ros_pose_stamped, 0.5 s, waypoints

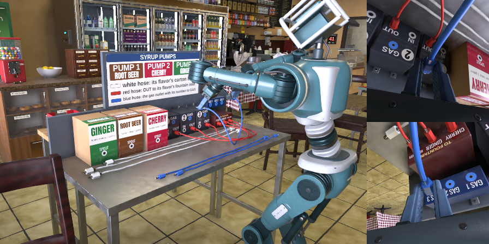R 595 -210 999, 55 -17 -82, 30 95 0, 16. L 539 129 998, 53 19 -82, -35 94 -1, 16. Base. Camera -480 1197 1326, 71 -65 -27, -68 -74 2
right_pose: {position: {x: 0.5953, y: -0.2098, z: 0.9989}, orientation: {x: 0.147, y: 0.943, z: -0.044, w: 0.297}}
right_gripper: {position: 0.0164}
left_pose: {position: {x: 0.5391, y: 0.1290, z: 0.9984}, orientation: {x: -0.171, y: 0.940, z: 0.048, w: 0.292}}
left_gripper: {position: 0.0165}
base: {forward: 0.0000, left: 0.0000, turn_left: 0.000}

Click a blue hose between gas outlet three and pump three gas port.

right_pose: {position: {x: 0.6427, y: -0.2383, z: 0.9768}, orientation: {x: 0.034, y: 0.954, z: -0.010, w: 0.299}}
right_gripper: {position: 0.0004}
left_pose: {position: {x: 0.5889, y: -0.0078, z: 0.9607}, orientation: {x: -0.037, y: 0.954, z: 0.005, w: 0.298}}
left_gripper: {position: 0.0004}
base: {forward: -0.0001, left: 0.0000, turn_left: 0.000}
